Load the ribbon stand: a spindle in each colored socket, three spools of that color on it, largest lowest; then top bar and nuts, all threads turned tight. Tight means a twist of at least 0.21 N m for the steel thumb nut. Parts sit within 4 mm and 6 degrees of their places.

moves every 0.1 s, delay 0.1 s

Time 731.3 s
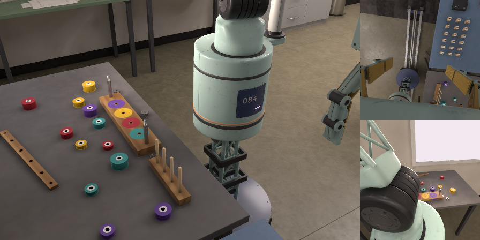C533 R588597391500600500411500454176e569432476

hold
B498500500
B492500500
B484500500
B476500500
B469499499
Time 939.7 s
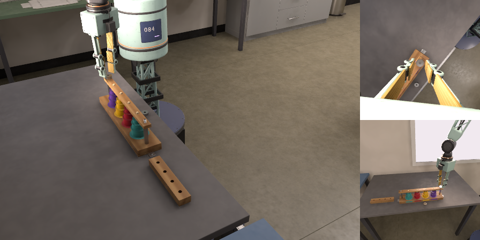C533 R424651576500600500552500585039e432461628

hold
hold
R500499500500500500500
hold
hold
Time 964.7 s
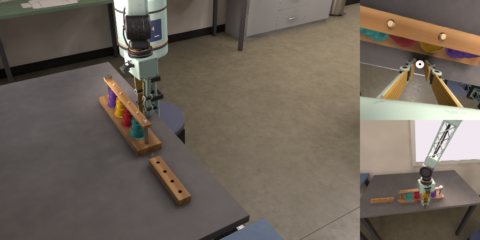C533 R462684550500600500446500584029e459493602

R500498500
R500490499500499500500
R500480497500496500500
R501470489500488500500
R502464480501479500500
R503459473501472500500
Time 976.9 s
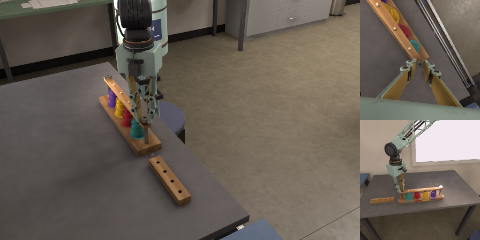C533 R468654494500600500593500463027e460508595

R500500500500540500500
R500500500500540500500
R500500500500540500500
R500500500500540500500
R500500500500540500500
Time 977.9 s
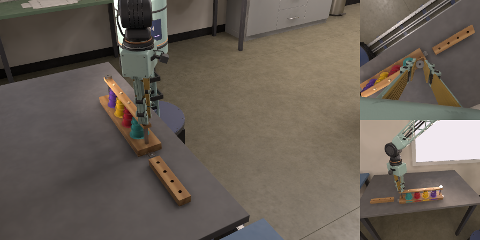C533 R468655494500600500467500406027e460508595

R500500500500540500500
R500500500500540500500
R500500500500540500500
R500500500500540500500
R500500500500539500500
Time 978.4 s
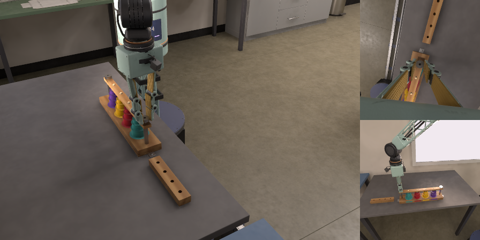C533 R468655495500600500414500448027e460508595

R500500500500540500500
R500500500500540500500
R500500500500540500500
R500500500500540500500
R499500500500540500500
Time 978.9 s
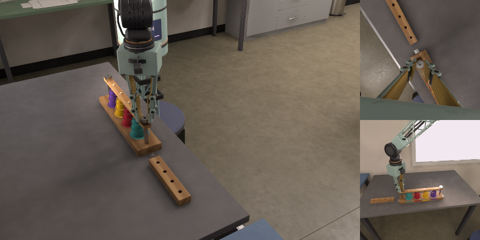C533 R468655495500600500404500529027e460508595

R499500500500540500500
R500500500500540500500
R500499500500540500500
R500499500500539500500
R499499500500539500500
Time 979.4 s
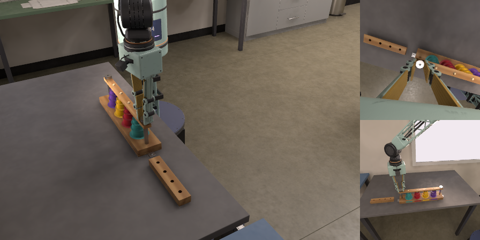C533 R468655494500600500451500587027e460508595

R499499500500540500500
R499499500500540500500
R500499500500540500500
R500499500500540500500
R499499500500540500500
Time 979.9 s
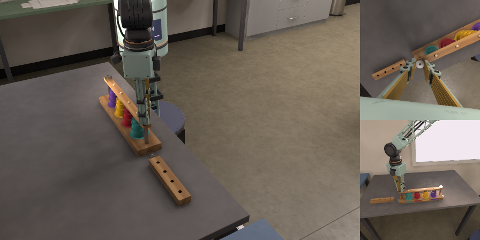C533 R468655494500600500517500599027e460508594

R499499500500540500500
R499499500500540500500
R500499500500540500500
R500499500500540500500
R500499500500538500500
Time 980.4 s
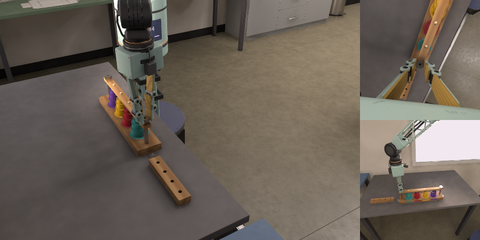C533 R468655494500600500581500559027e460508594

R499499500500524500500
R499499500500509500500
hold
hold
R500499501500499500512
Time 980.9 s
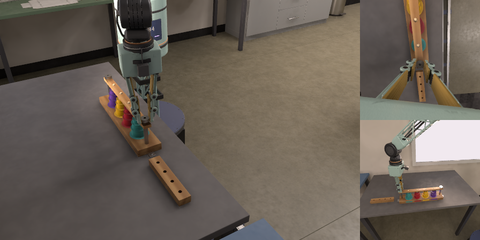C533 R468655494500600500597500525027e460508594

hold
R500499500
hold
hold
R500501500500493500500
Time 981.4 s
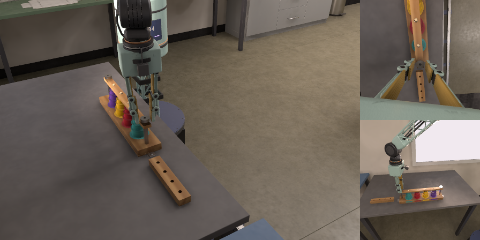C533 R468654494500600500597500526039e460508595

R500501500500485500500
R500501500500474500500
R500500500500465500500
R500500500500461500500
R500500501500460500500
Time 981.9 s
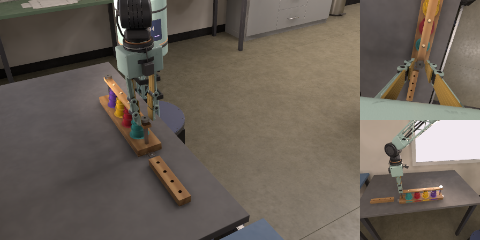C533 R468655494500600500581500559039e460508594

R500500501500460500500
R500500500500460500500
R500500499500460500500
R500500500500460500500
R500500500500460500500
